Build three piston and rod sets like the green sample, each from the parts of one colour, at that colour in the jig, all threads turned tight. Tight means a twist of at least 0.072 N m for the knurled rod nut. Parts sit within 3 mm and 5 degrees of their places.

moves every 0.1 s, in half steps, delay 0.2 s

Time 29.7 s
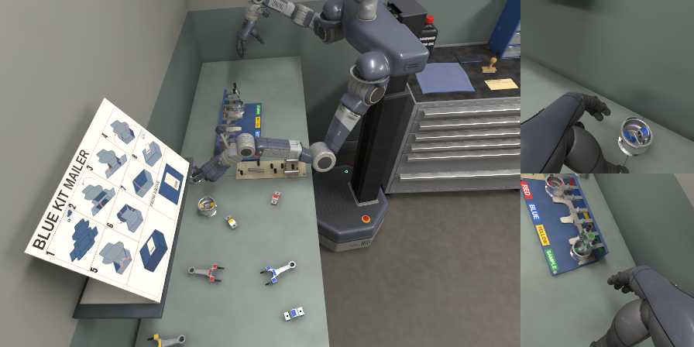C551 R473710617522597514419526448096t515488623i521606624m504606625r487607622l472604602e537695659 L419748461452574547570500572078t515500625i524406625m506407626r490460566l479461559e536738461

hold
L501500502
hold
hold
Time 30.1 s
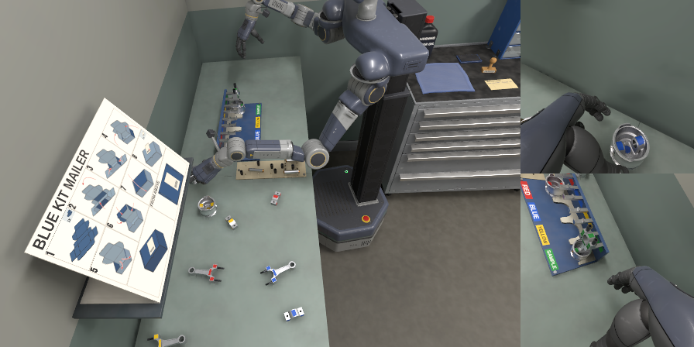C551 R473710617522597514419526448096t515488623i521606624m504606625r487607622l472604602e537695659 L412751462453574547571500571078t515500625i524406625m506407626r490460566l479461559e532735462

hold
L503500500
L501500502
hold
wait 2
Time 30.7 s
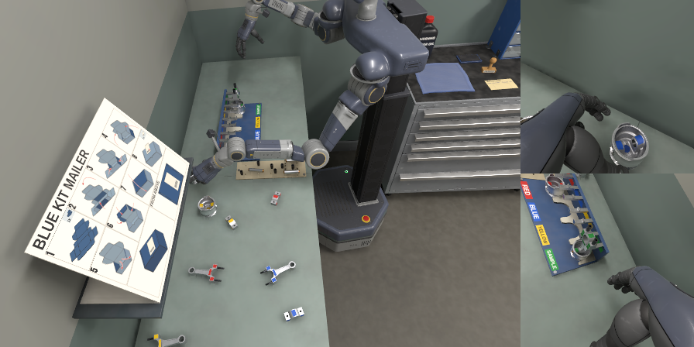C551 R473710617522597514419526448096t515488623i521606624m504606625r487607622l472604602e537695659 L412751462453574547571500571078t515500625i524406625m506407626r490460566l479461559e532735462

L494512508501502502500
L483526520
L477536525
L477538525
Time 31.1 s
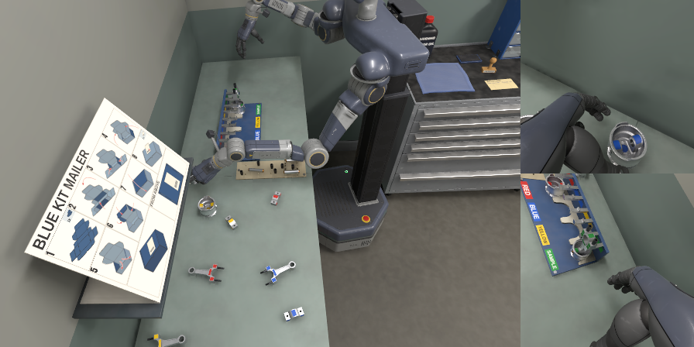C551 R473710617522597514419526448096t515488623i521606624m504606625r487607622l472604602e537695659 L411753464453574548571500570078t515500625i524406625m506407626r490460566l479461559e531735462

L480532520
L486522515
L494510508
L501502502
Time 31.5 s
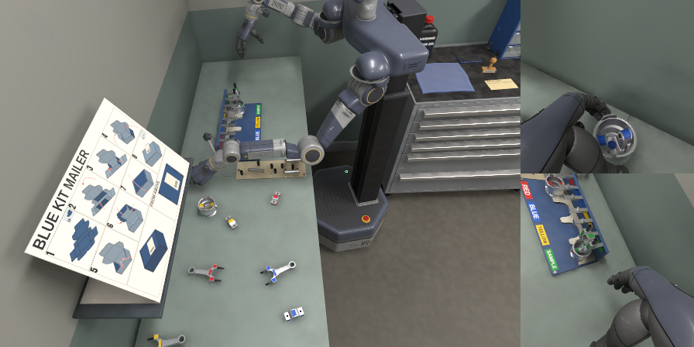C551 R473710617522597514419526448096t515488623i521606624m504606625r487607622l472604602e537695659 L406761469453574548571500570078t515500625i524406625m506407626r490460566l479461559e528733465

hold
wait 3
Lt500496500i500505500m500505500
hold
Lt500496500i500505500m500505500
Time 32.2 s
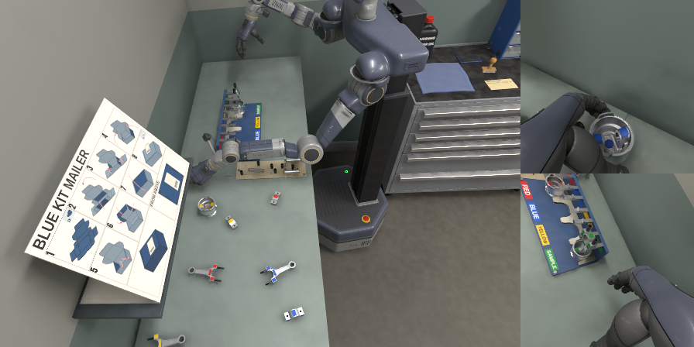C551 R473710617522597514419526448096t515488623i521606624m504606625r487607622l472604602e537695659 L405762470453574548571500570078t515500625i524406625m506407626r490460566l479461559e527733466

Lt499496500i500505500m500505500
Lt499496500i500505500m500505500
Lt500496500i500505500m500500499
Lt501500500i499500500m500500499
Lt501489500i499504500m500505499r500500499l500499499
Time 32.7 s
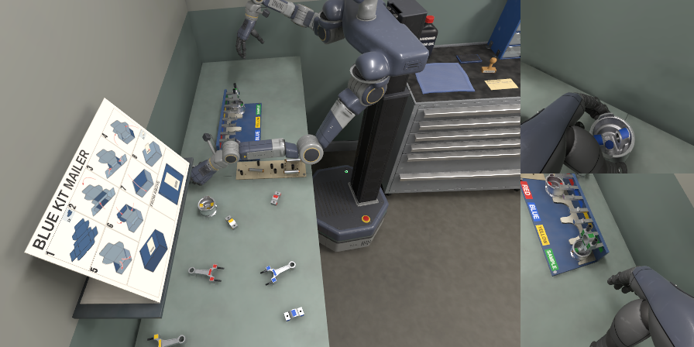C551 R473710617522597514419526448096t515488623i521606624m504606625r487607622l472604602e537695659 L405762470453574548571500570065t515494624i524414625m506414625r490460566l479461559e527733466

Lt501478499i499510500m500511499r500500497l501499498
Lt501470496i499515499m500515498l501499497
Lr500500497
Lt501470495i499516498m499515497r500500497l501500498
Ll500500498
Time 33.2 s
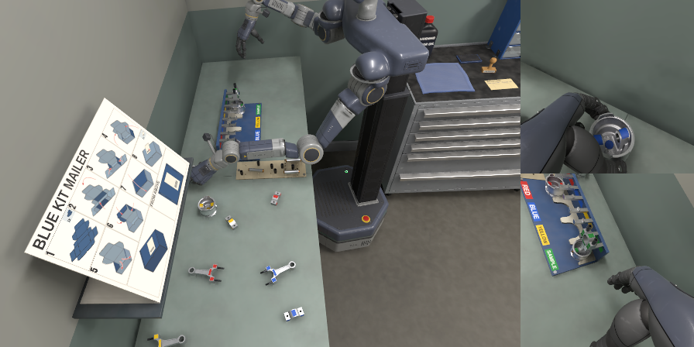C551 R473710617522597514419526448096t515488623i521606624m504606625r487607622l472604602e537695659 L405762470453574548571500570062t515492625i524415626m506415625r490460564l479460558e527733466

Lr500500497l500500498
Ll500500498
Li499515499r500499497l500499498
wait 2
L503498497r500499498l500499498
hold
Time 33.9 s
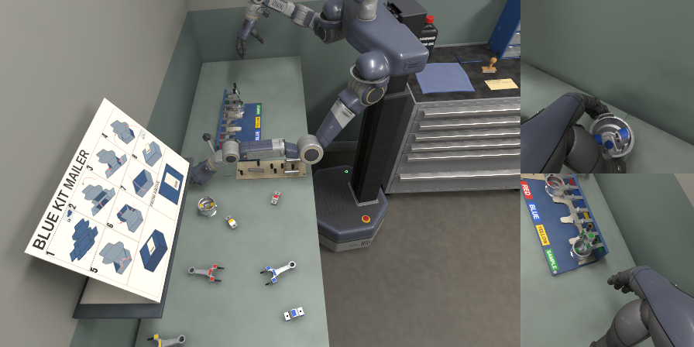C551 R473710617522597514419526448096t515488623i521606624m504606625r487607622l472604602e537695659 L405762470453574548571500570061t515492624i524415625m506415625r490459558l478459552e527733466

hold
Lr500499499
L503494500e499494493
L506474500
L513448499
L541428507498498501500
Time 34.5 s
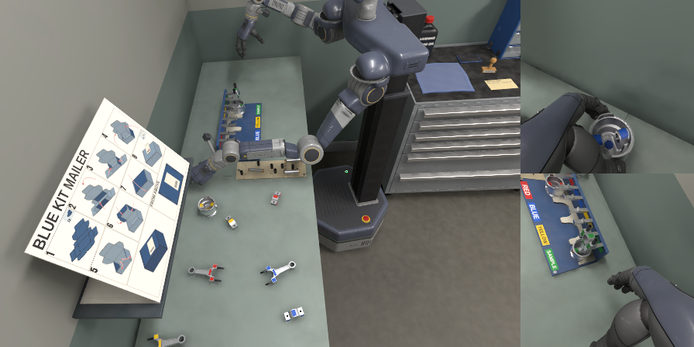C551 R473710617522597514419526448096t515488623i521606624m504606625r487607622l472604602e537695659 L405762470453574548571499570061t514492624i524416625m506415625r490458556l478458551e527732465

L573420516500494500500
L591418519500492500500
L597418519500492500500
L596422522500490500500
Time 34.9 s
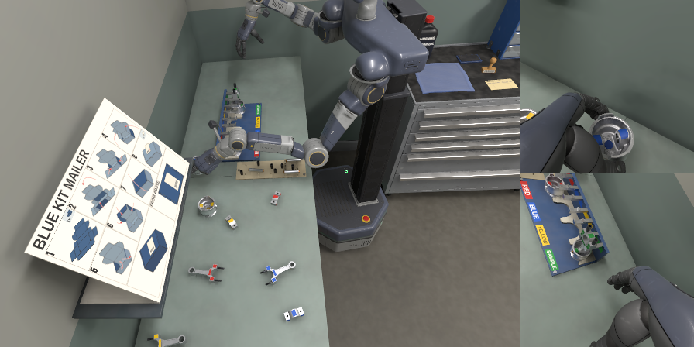C551 R473710617522597514419526448096t515488623i521606624m504606625r487607622l472604602e537695659 L416746472451574546569500573061t514492624i524416625m506415625r490458556l478458551e532736465

L596428528500490500500
L599436538502488499500e523518511
L603446548502482499500t504471496r499499500e519516515
L602466562500478500500e518516527
